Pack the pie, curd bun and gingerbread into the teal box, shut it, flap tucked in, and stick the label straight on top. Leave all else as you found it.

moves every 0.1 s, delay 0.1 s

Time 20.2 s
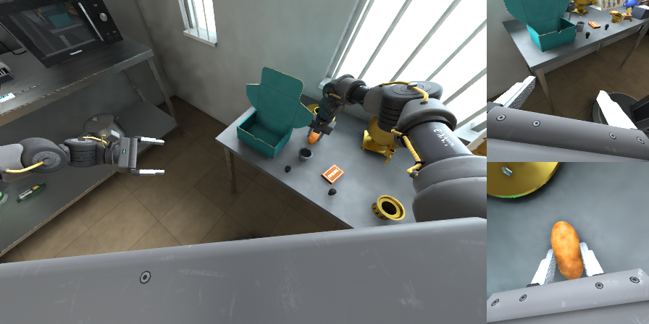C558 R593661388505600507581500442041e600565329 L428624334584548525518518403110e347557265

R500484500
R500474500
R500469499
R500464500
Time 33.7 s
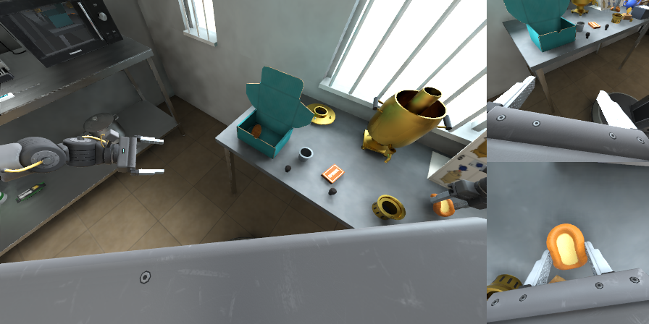C558 R690647296500600500593500463057e660552249 L428623335584548525518518403110e347557265

R500480500499500500496
R500490500499500500509
hold
hold
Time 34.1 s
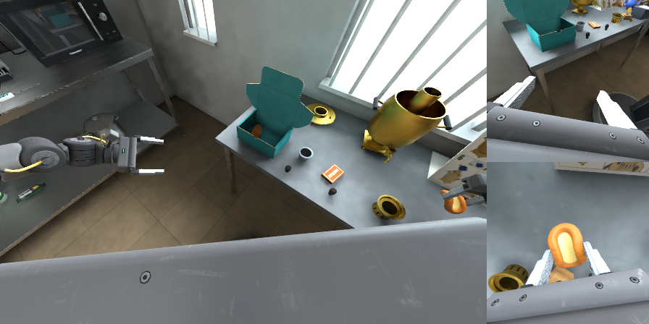C558 R690640296500600500593500462055e660551247 L428623335584548525518518403110e347557265

hold
hold
hold
R491500504500496500500
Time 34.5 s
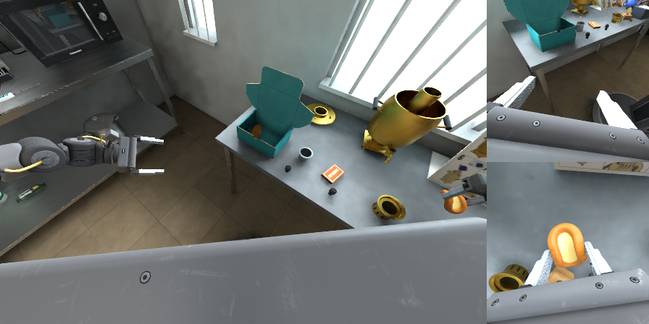C558 R690640296500600500593500462056e660551248 L428623335584548525518518403110e347557265

R480500510501493500500
R466500517501488500500
R457500521501485500500
R450500525501482500500
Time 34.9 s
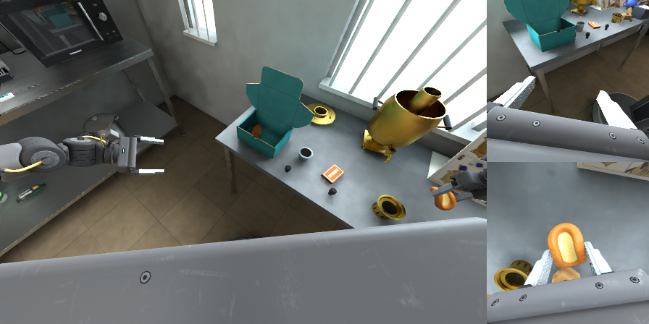C558 R678640302501600501597500476056e660551248 L428623335584548525518518403110e347557265

R448500526501481500500
R447500527501481500500
R447501527501481501500
R447500527500482501500
